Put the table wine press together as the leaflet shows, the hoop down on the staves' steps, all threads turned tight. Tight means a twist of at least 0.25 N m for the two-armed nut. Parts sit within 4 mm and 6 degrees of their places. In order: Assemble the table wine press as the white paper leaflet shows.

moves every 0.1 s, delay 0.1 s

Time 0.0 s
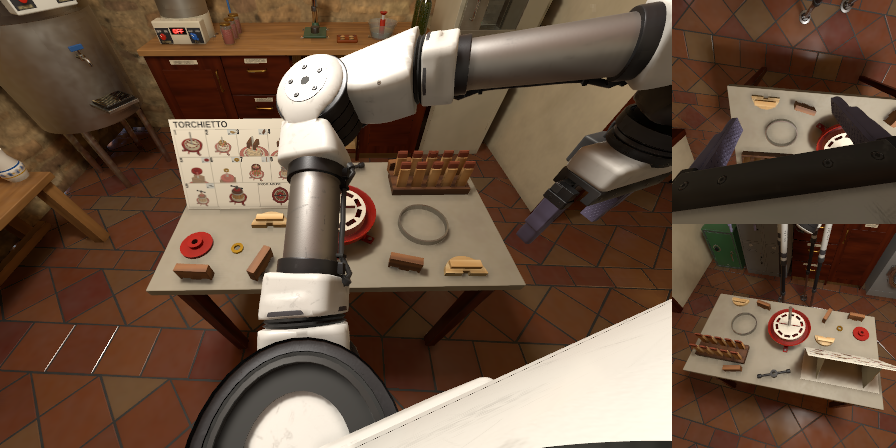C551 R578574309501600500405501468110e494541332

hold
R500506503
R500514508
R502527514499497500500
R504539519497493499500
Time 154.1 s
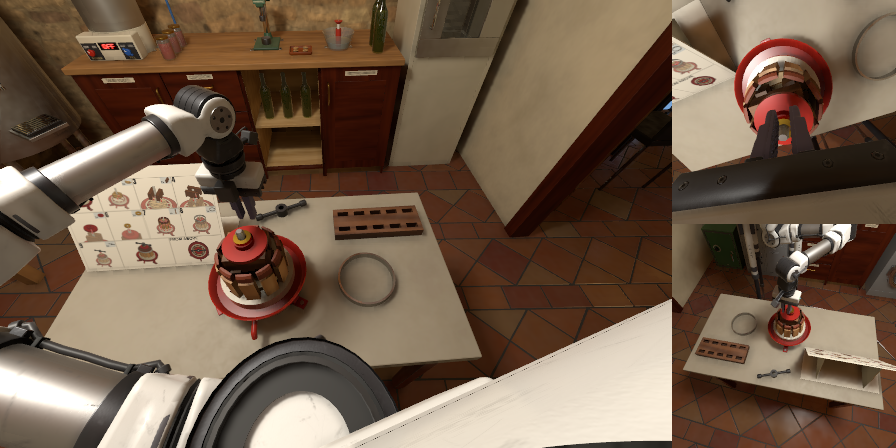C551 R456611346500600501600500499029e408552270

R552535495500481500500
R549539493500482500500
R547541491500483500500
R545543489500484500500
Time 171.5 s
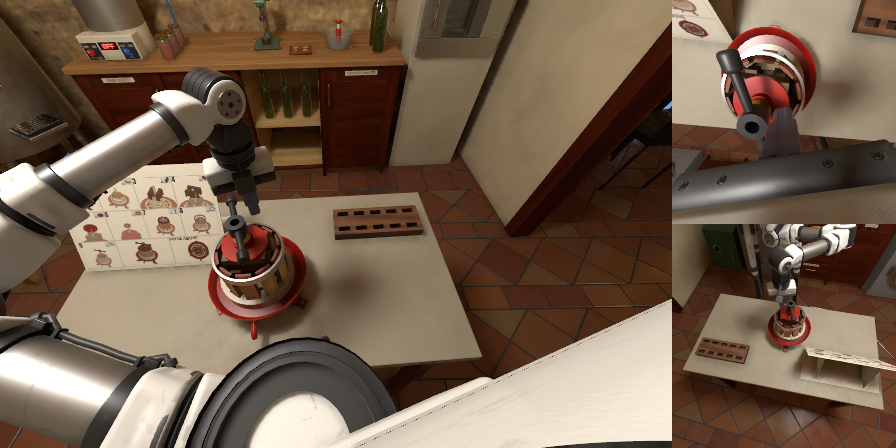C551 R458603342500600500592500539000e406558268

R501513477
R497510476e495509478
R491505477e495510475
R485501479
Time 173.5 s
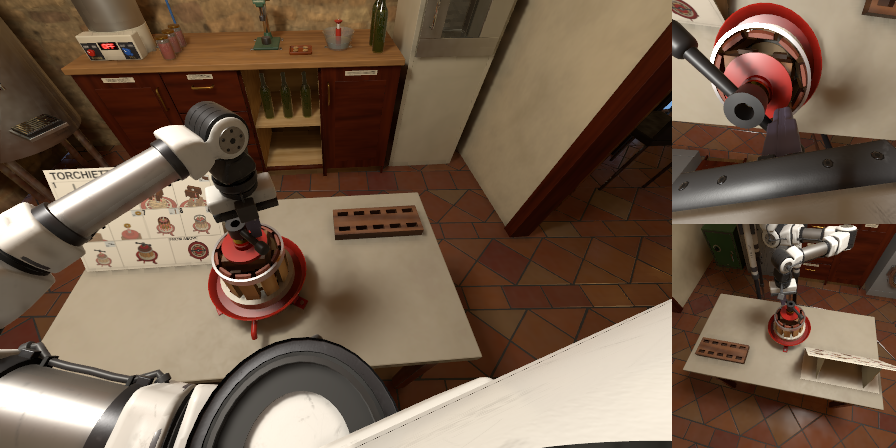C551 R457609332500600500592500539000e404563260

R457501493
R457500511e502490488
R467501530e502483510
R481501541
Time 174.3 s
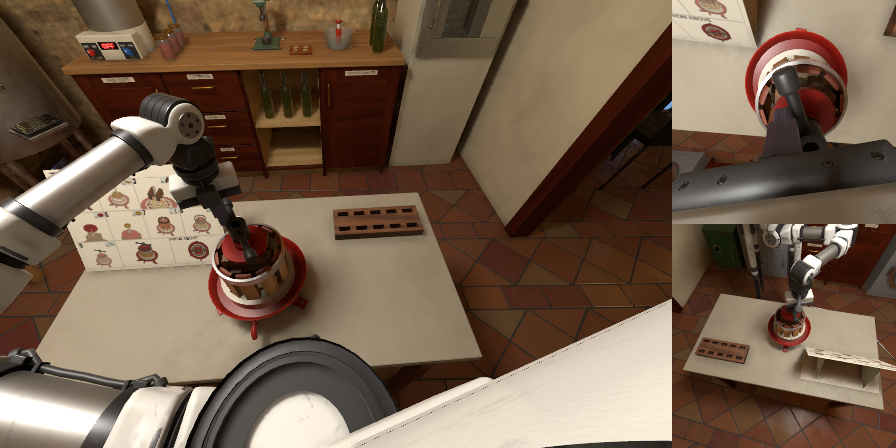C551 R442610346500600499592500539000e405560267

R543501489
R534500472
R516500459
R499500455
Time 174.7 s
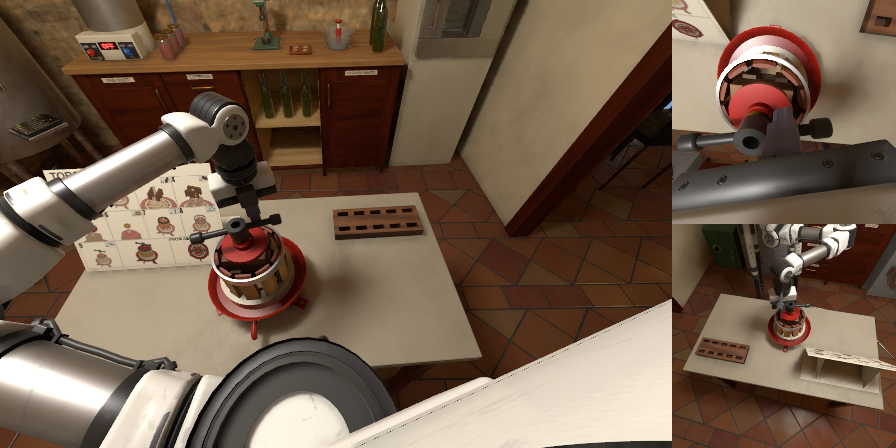C551 R457610342500600500592500539000e406558268

R479501461e494510453
R465501473
R457501492
R457501511
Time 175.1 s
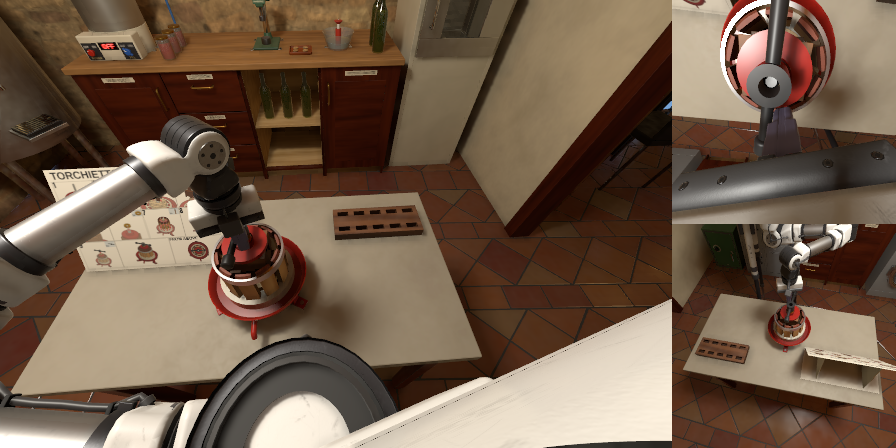C551 R447610326500600500592500539000e403562247

R467501529
R481501540
R501501544
R520501540
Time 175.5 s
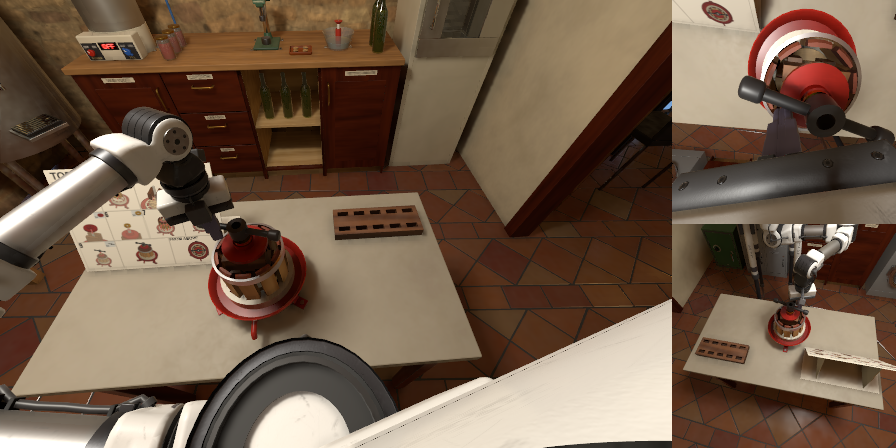C551 R436611339500600499592500539000e404562258

R535501526
R544500510
R543500490
R535500473e499499494
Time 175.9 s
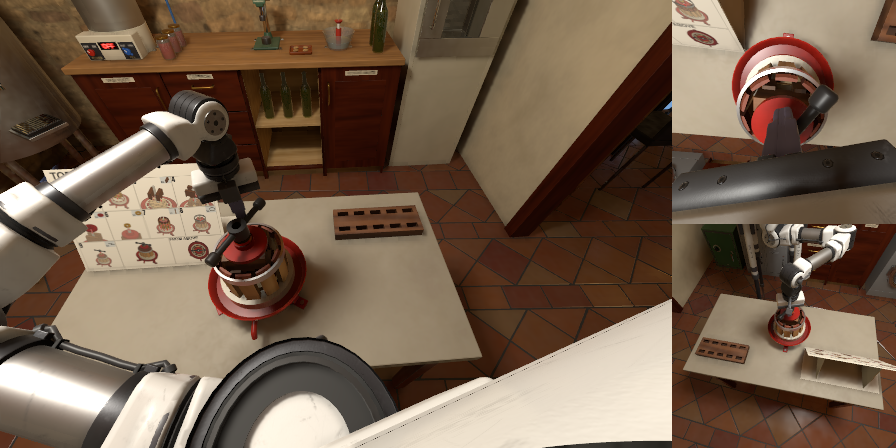C551 R451611347500600499592500539000e406559269

R517500460e495503475
R502501455
R491501464
R486500477
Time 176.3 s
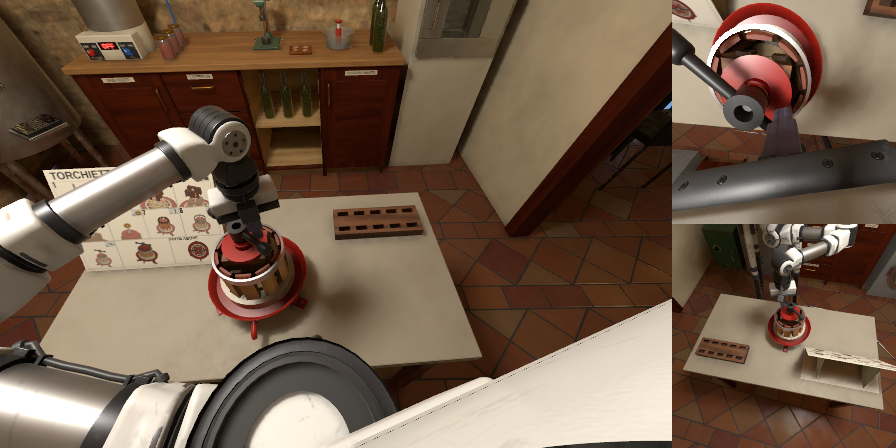C551 R457611331500600500592500539000e404560256

R489500490
hold
hold
R500500500
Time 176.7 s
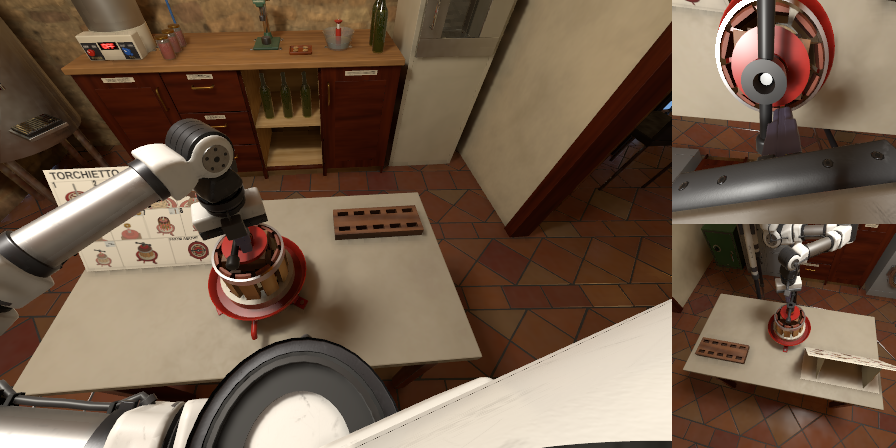C551 R453611327500600500592500539000e403561252

R498500499
R490500496
R480500495
R468501500
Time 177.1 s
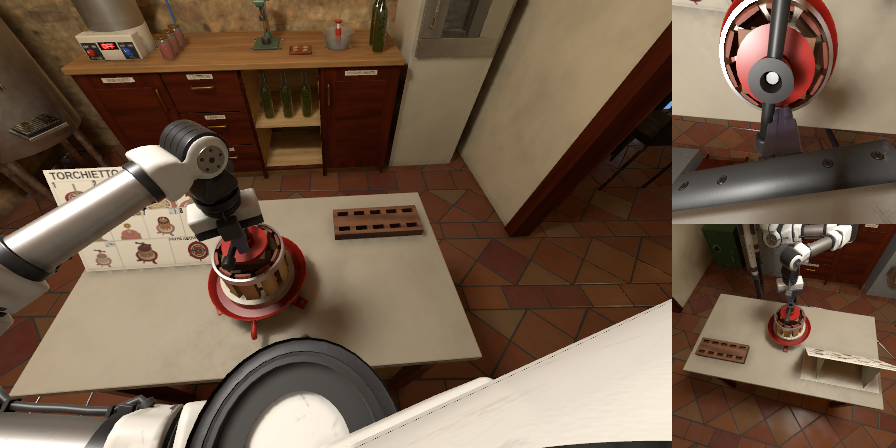C551 R449611326500600500592500539000e403562248

R462501510
R467501523
R478501534
R494501540
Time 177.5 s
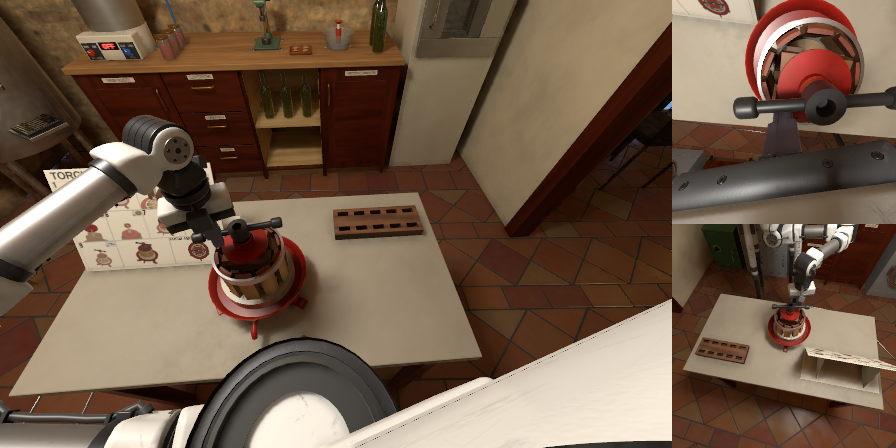C550 R436612334500600499592500539000e403563251

R509500540
R524500532
R534501521e505500533
R540501506
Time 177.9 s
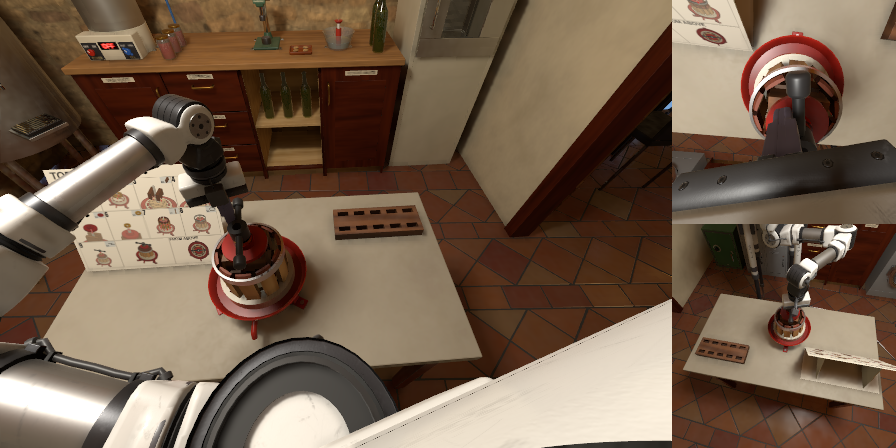C551 R445612348500600499592500539000e405562267

R540501491
R532500475
R521500465
R505500459
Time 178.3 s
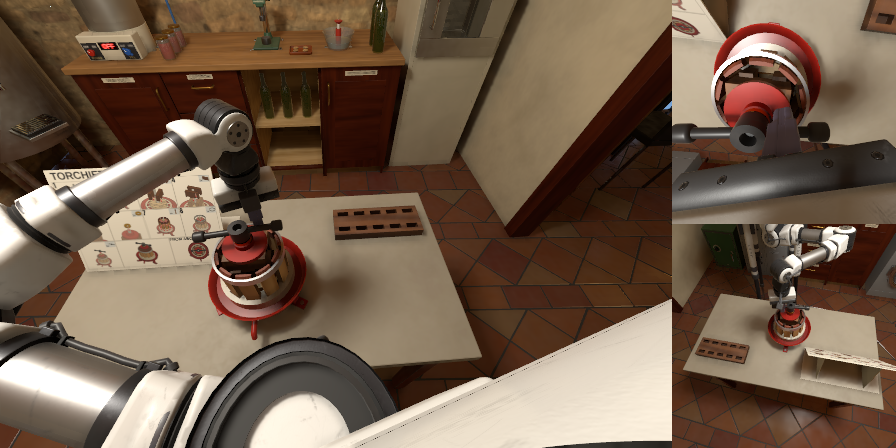C551 R457612341500600500592500539000e405561269

R489500460
R474500469
R465501480
R460501496
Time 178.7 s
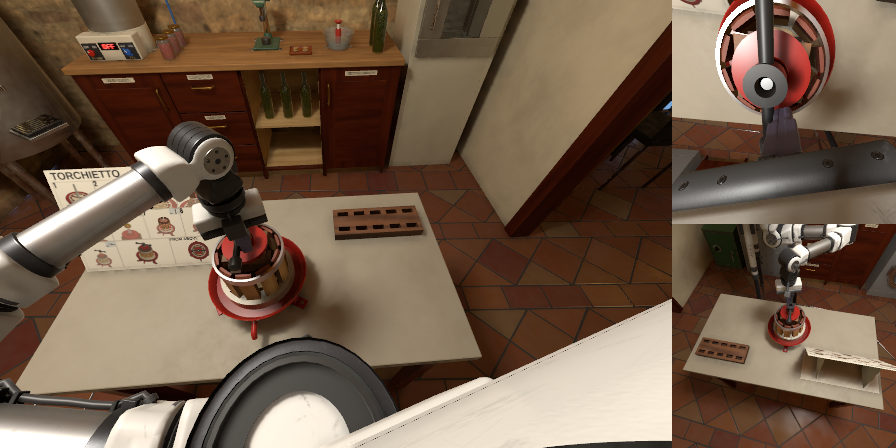C551 R449613326500600500592500539000e403563249

R461501512
R469501526e499505514
R481501536
R497501541
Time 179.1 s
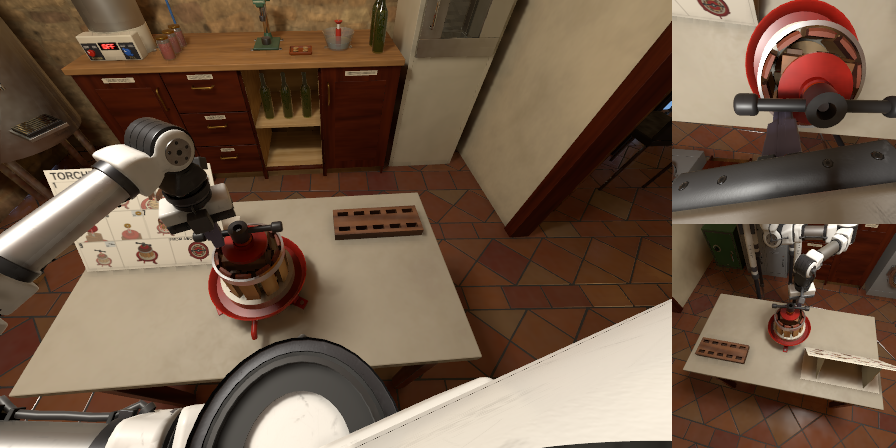C550 R436613335500600499592500539000e403565252

R512501539
R525501530
R533500519
R533500508
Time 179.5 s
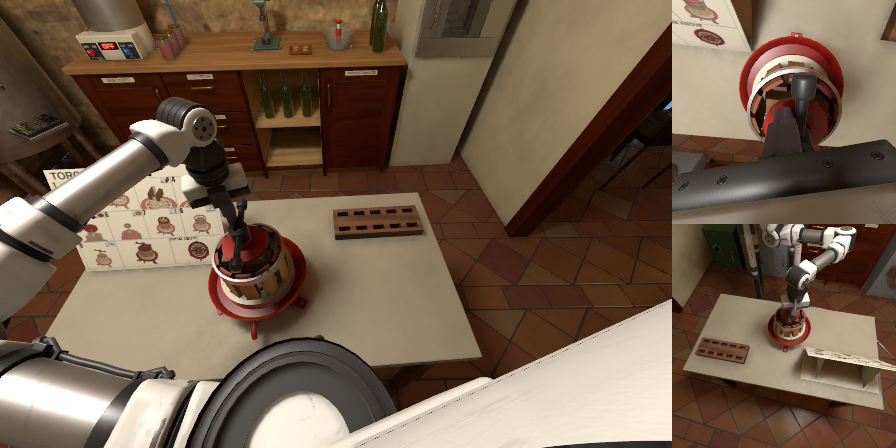C551 R445613348500600499592500539000e405563268

R528500498
R521500492
R516500491
R512500491
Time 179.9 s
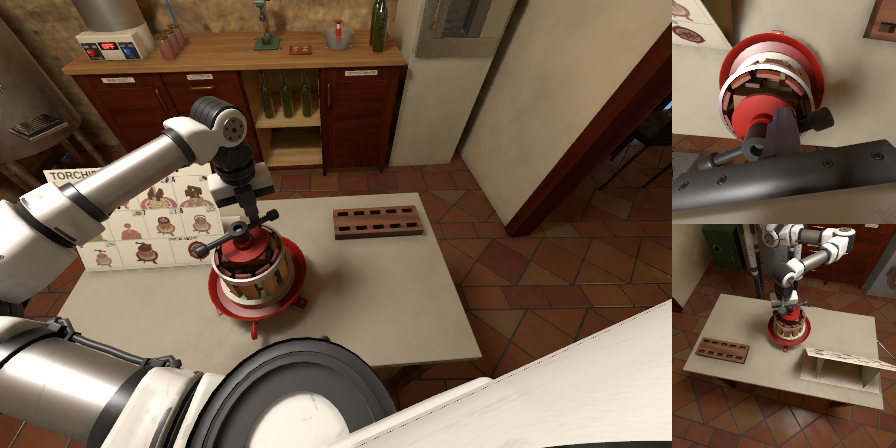C551 R454613346500600500592500539000e406562271

R509500490
R507500490
R506500491
R504500494
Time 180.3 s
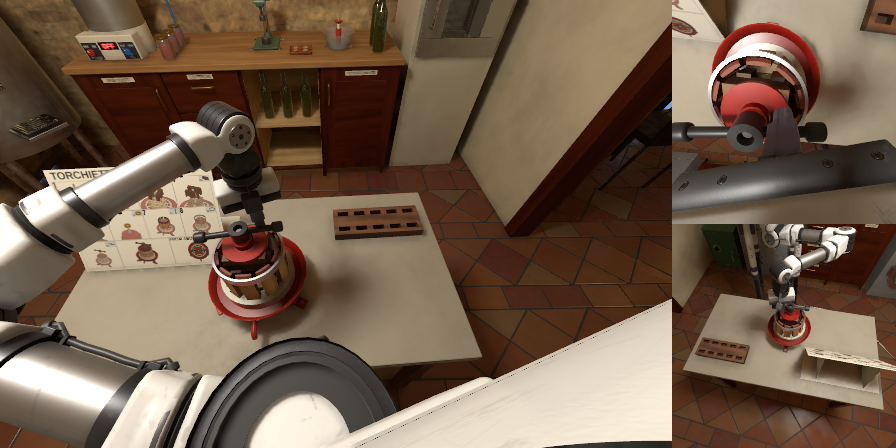C551 R457613343500600500592500539000e405562269

R503500495
hold
hold
R500492499
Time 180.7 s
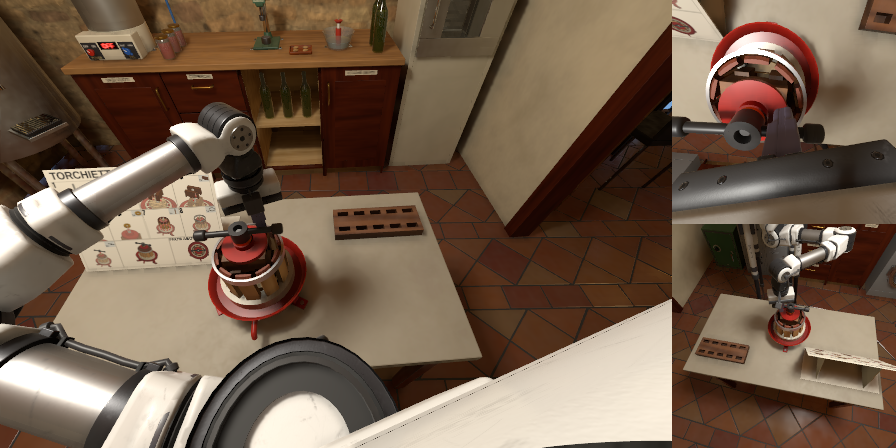C551 R458613342500600501592500539000e405562268

R498481502
R497463501e504486503
R498450502499499500540
R500446501499499500540
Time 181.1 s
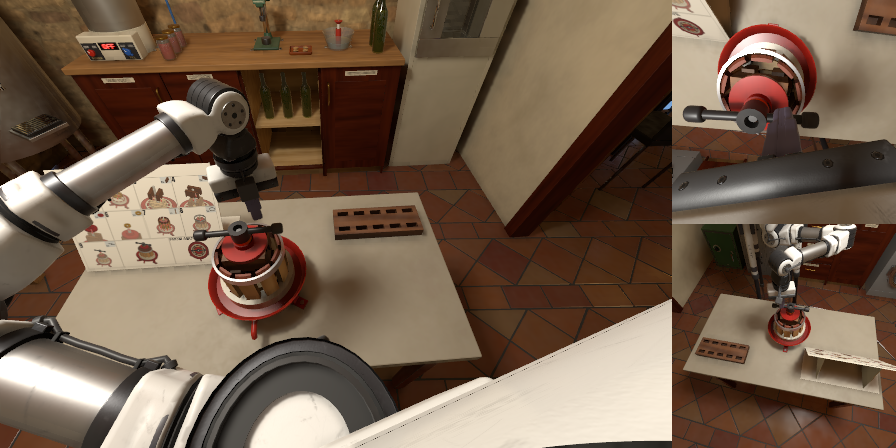C550 R457599343500600500592500540000e407556270

R500447501500500500540
R500459500500500500540
R500473500500500499540
R500487500500500500540
